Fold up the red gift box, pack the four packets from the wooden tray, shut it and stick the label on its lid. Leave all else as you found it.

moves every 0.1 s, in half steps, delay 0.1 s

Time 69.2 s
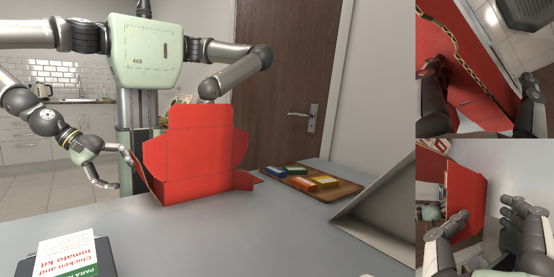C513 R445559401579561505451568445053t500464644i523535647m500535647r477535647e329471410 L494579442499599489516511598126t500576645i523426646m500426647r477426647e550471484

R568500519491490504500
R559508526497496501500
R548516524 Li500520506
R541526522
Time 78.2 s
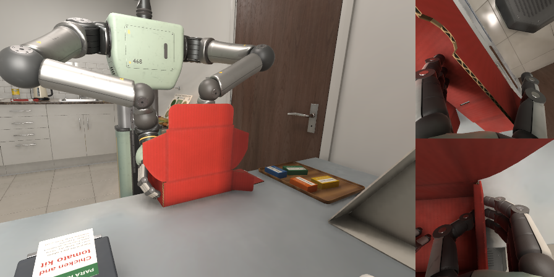C513 R465575403525585454413499450004t500483642i523505645m500505645r477505645e385492398 L494579442498599489516511598126t500576645i523426647m500426647r477426647e550471484

Rm500487494
hold
Rr500487494
R508500507499500497500
R506496506494500494500 Lt500501500
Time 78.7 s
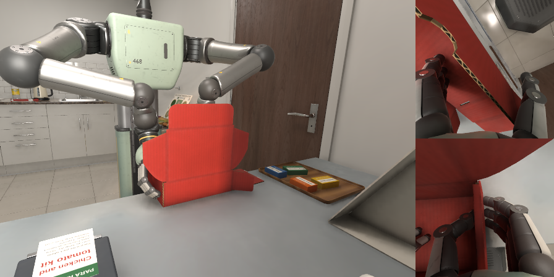C513 R465575403525585454413499450004t500483642i523505645m500504645r477504645e385492398 L494579442498599489516511598126t500575645i523426647m500426647r477426647e550471484

R506490506487500490500 Lr500502500
R506486506484500488500
R506482506482500487500 Lm500514505
R506478506479500485500
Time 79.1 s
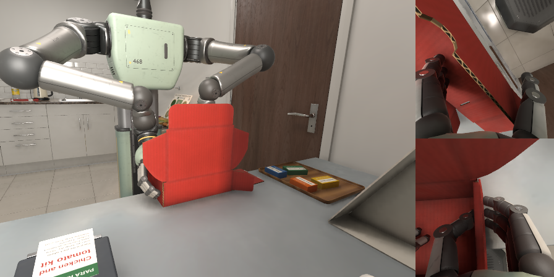C513 R465574403529579447413499450004t500482643i523505645m500504645r477504645e384493398 L494579442498599489516511598126t500576645i523426647m500426647r477426646e550471484

R506474506475500483500
R506472506475500483500
R506476506477498484500t500518493i500487495m500486494r500486494 Li500521506r500501502
R507486504484498488500
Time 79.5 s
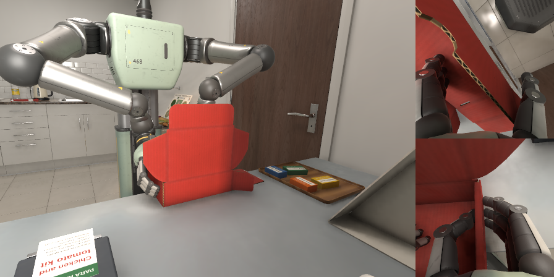C513 R464572403536567435413499450004t500482643i523504645m500504645r477503646e389487396 L494579442498599489516511598126t500576645i523426647m500426647r477426646e550471484

R508496502492500493500
R508500502 Lt500499501m500515505r500502501
R509506501
R509510501
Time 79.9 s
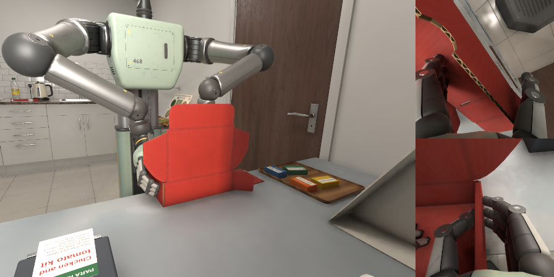C513 R464571403538562432413499450004t500482644i523504646m500503646r477503646e392485396 L494579442498599489516511598126t500576645i523426647m500426647r477426647e550471484

R509514501 Lt500499500
R509516501t500520490i500489494m500488494r500488494
hold
Lr500503501
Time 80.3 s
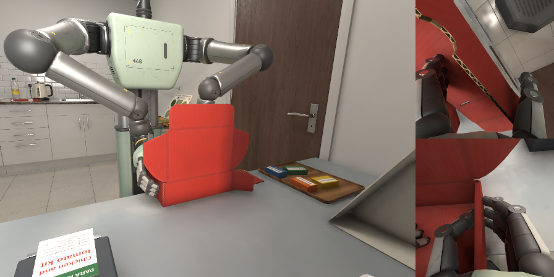C513 R464572403539563432413499450004t500482644i523504646m500503646r477503646e393483395 L494579442498599489516511598126t500575646i523426647m500426647r477426647e550471484

hold
Lt500501500m500515504
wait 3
R508518502 Li500521506
R509520501
R507522500 Lm500515505
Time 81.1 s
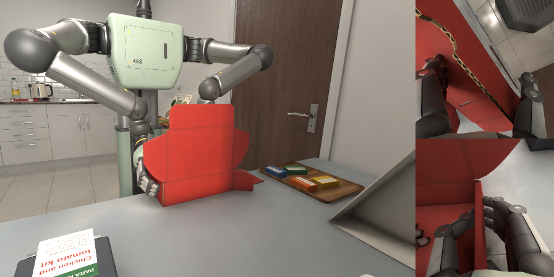C513 R465572403539563433414500450003t500483643i523504645m500504646r477504646e394483395 L494579442498599489516511598126t500576645i523426647m500426646r477426646e550471484

hold
R507524500
Lt500499499
Lr500504502
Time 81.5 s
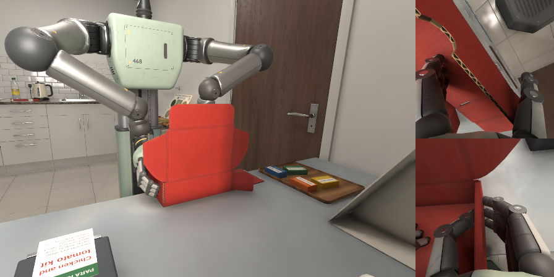C513 R464572403539563433414500450003t500482643i523504645m500504645r477503645e394482395 L494579442498599489516511598126t500576645i523426647m500426646r477425646e550471484

hold
Lt500501500
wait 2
Rt500514494i500492496m500491496r500491496
Rt500510497i500494498m500493498r500493498
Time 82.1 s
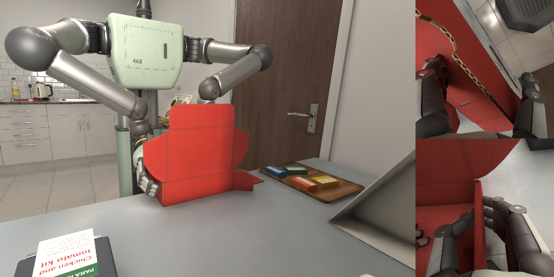C513 R464572403539563433413500450004t500482643i523504645m500504645r477504645e394482395 L494579442498599489516511598126t500576645i523426647m500426646r477425646e550471484

R509522501t500507498i500496499m500495499r500494499 Lr500505502
R509520501t500505499i500497499m500495499r500495499
Rt500503499i500497499m500496498r500495498
Rt500502499i500497499m500496498r500496498 Lm500515506
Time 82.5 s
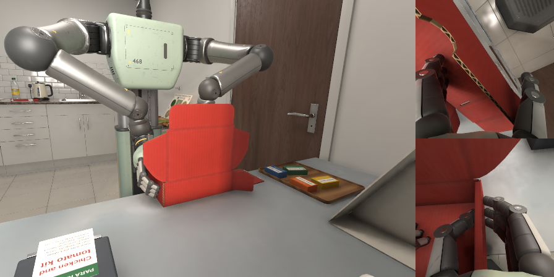C513 R465572403539564434414500449005t500482643i523505646m500505647r477505647e394482395 L494579442498599489516511598126t500576645i523426647m500426646r477426646e550471484

Rt500501499i500498499
Rt500501500m500496499r500496499
Rt500501500m500497499
Rr500497499
R507516500t500501500i500498500 Lm500516505
Lr500505502
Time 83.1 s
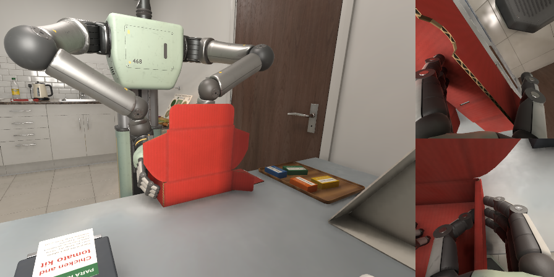C513 R465573403539565434414500449007t500481644i523506646m500505647r477505647e394481395 L494579442498599489516511598126t500576645i523426647m500426647r477426647e550471484

Rt500501500m500497499r500497499 Lm500516504
Rt500501500i500499500m500499500r500499500 Li500521505
R509516501t500499500i500500499m500501500r500501500
Ri500501499
R512514500t500498500m500501500r500501500
Ri500501500
Rt500496500i500503500m500503500r500503500 Li500520506m500515505
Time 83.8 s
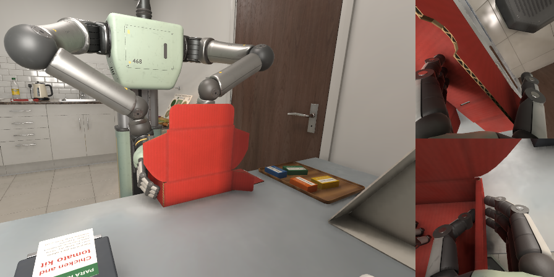C513 R465573404539566435414501449010t500480644i523508646m500508647r477508648e395480395 L494579442498599489516511598126t500576645i523427646m500427647r477426647e550471484

Rt500494500i500508500m500508499r500507499
R510514499t500494501i500513500m500512499r500512499 Lm500514505
Rt500496501i500510500m500511499r500511499 Li500520506
Rt500499501m500507500r500507500
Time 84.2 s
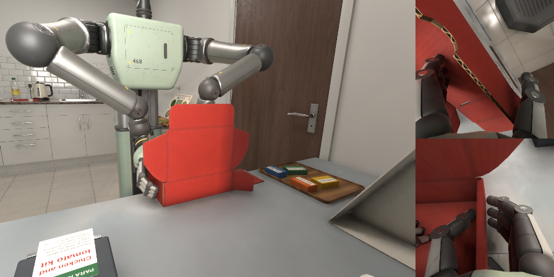C513 R465573404540566436415501448023t500475644i523516646m500516646r477515647e396479395 L494579442498599489516511598126t500576645i523426646m500426647r477426647e550471484

hold
Rt500502500
R508512498t500498500i500504500m500504500r500504500 Lt500499500i500520506
R508508498t500499500
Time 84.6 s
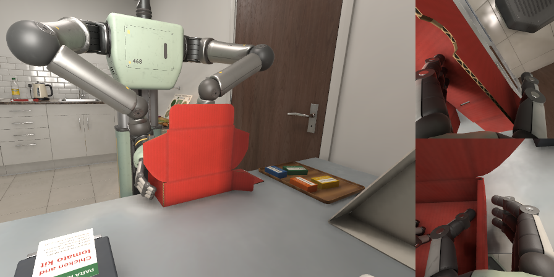C513 R465573404540566436415501447028t500475645i523521646m500521646r477520647e396479395 L494579442498599489516511598126t500576645i523426647m500426647r477426647e550471484

R510504499t500499500
R510500499t500501500 Lm500514504
R510498499
R510500499 Lt500501500i500519506
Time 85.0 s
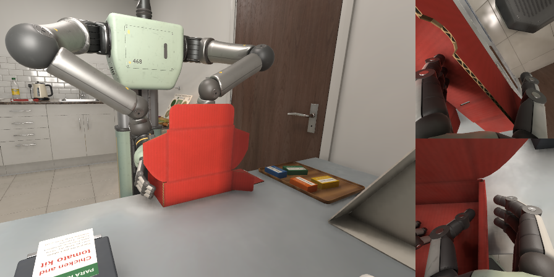C513 R466572404540564434415500448032t500474645i523524646m500524646r477523647e395482395 L494579442498599489516511598126t500575645i523426647m500426647r477426647e550471484

R507504500
R507508500
R508512498
R508516498
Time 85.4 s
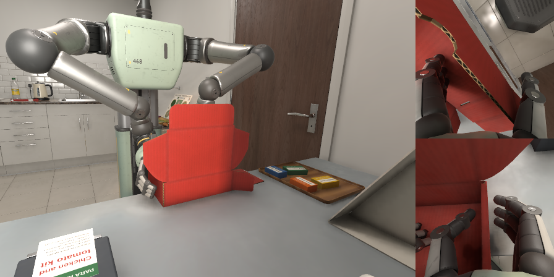C513 R467572404540564434414500448032t500474645i523524646m500524646r477523647e395483395 L494579442498599489516511598126t500576645i523426647m500426646r477426647e550471484

R507520497
Lm500514505
hold
hold
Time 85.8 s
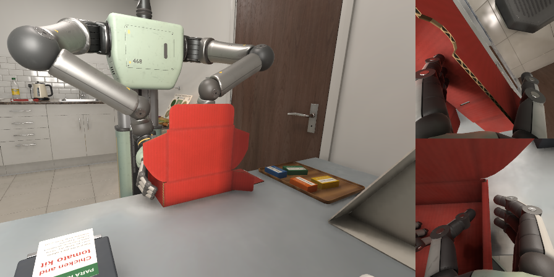C513 R467573404539565435415500448032t500474645i523524646m500524646r477523647e396481395 L494579442498599489516511598126t500576645i523426647m500426646r477426646e550471484

R501504498492506498500t500502500i500499500m500499500r500498500
R496492500494506499500m500500501r500499500
R493480503495504497500t500508498i500496499m500496499r500496499 Lt500499500
R492470509497502498500t500501500i500499500m500499500r500499500
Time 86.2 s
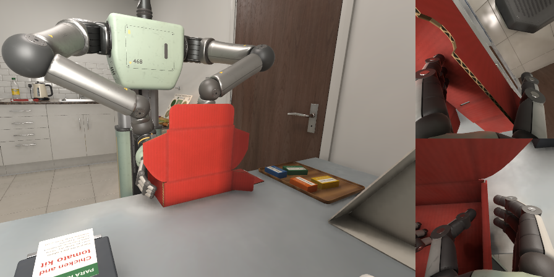C513 R466571404538566435414500449029t500477645i523523646m500523647r477522646e389487396 L494579442498599489516511598126t500576645i523426647m500426647r477426646e550471484

R492468514502502501500t500499500r500501500e422566526 Li500520505
R492470516507502504500t500497501e409590543
R491470515507500504500r500501500e421598562
R490470513507498504500e436598576
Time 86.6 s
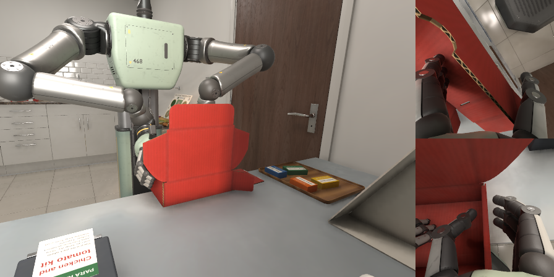C513 R464565407536569437413500450028t500477645i523522646m500522646r477522646e375501402 L494579442498599489516511598126t500575645i523426647m500426647r477426646e550471484

R495470513507498504500 Lt500501500
R487474506510498499500t500498500i500502500m500502500r500502500
R478478498520494486500e429472497
R475480492530488474500t500498500e396388440
